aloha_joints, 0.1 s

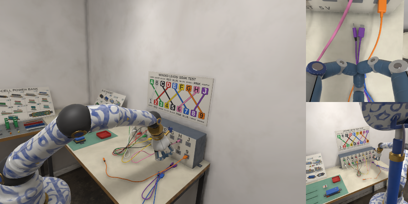R joints -114 -47 -116 88 -46 49 123, 616 -227 91, 42 -1 -91, -42 -89 -19, 0, tips 0 -7 133, 10 2 133, -3 5 132. Torso joints 426. Base. Camera 30 -677 561, 70 67 -24, 70 -71 6
[-1.983, -0.812, -2.018, 1.529, -0.794, 0.853, 2.139, 0.00, 0.000, -0.007, 0.133, 0.010, 0.002, 0.133, -0.003, 0.005, 0.132, 0.426, 0.000, 0.000, 0.000]

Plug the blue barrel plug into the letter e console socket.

[-2.016, -0.820, -2.045, 1.543, -0.829, 0.825, 2.151, 0.02, 0.000, -0.012, 0.132, 0.010, 0.005, 0.132, -0.010, 0.006, 0.132, 0.426, 0.000, 0.000, 0.000]
